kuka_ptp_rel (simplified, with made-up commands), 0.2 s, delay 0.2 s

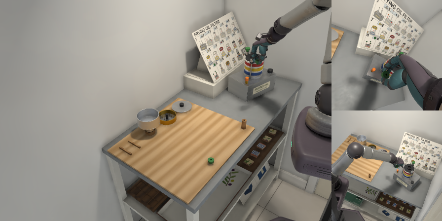R joints 79 35 23 97 4 16 -26, 368 -472 1115, 0 1 -100, 75 -67 0, 18, tips 15 31 124, 24 62 125, 6 64 125, -10 42 56, -22 42 51. Torso joints 836. Base. Camera 198 854 1769, 39 -71 -59, -90 -42 -8

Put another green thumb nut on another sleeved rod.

PTP_REL {A1 -2.14, A2 3.58, A3 -4.55, A4 -8.78, A5 -0.37, A6 4.32, A7 4.52}
GRIP(3.1)
